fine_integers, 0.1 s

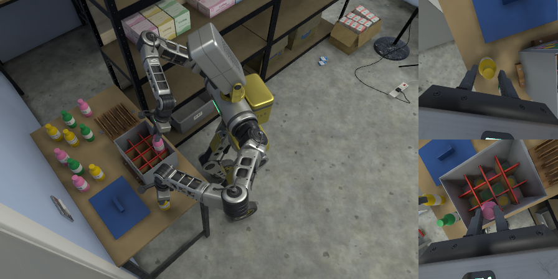R 391 -30 196, 37 3 -93, 7 -100 -1, 25. L 458 216 122, 21 -4 -98, -20 -98 0, 47. Base. Camera 423 713 1295, -19 -49 -85, -92 38 -2
39137,-3016,19587,-30654,-1025,-5912,2486,45796,21553,12232,30867,-3060,3287,4678,0,0,0

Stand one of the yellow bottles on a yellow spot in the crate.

39063,-3083,16287,-30657,-1019,-5898,2076,45796,21553,12131,30867,-3060,3287,2021,-21,-4,-2
